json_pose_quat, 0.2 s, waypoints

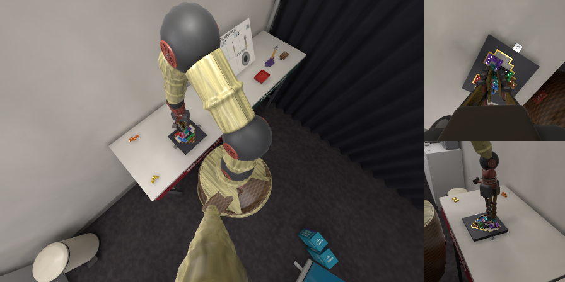R 438 -12 71, 0 0 -100, -82 -57 0, 11. Camera 16 153 892, 27 -25 -93, -69 -73 0
{"arm": {"position": [0.438, -0.012, 0.071], "rotation": [0.000, 0.887, -0.462, -0.001], "gripper": 0.011}}

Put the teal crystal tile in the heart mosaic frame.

{"arm": {"position": [0.437, -0.011, 0.060], "rotation": [0.000, 0.888, -0.460, -0.003], "gripper": 0.000}}
